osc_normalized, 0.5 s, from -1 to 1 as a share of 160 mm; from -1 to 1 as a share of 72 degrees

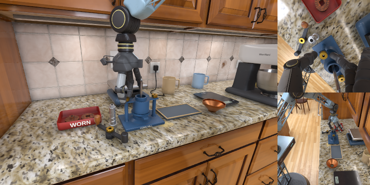R 552 518 1041, 0 0 -100, 91 -41 0, 39, tips 0 -32 176, 30 122 160, 0 30 178, -30 123 159. Camera 24 553 1234, 94 -15 -31, -16 -99 2

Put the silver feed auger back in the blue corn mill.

[-0.001, -0.002, 0.093, 0.000, 0.000, 0.000, 0.49, 0.000, 0.006, -0.001, 0.000, 0.006, -0.010, 0.000, 0.000, 0.000, 0.000, 0.007, -0.005]
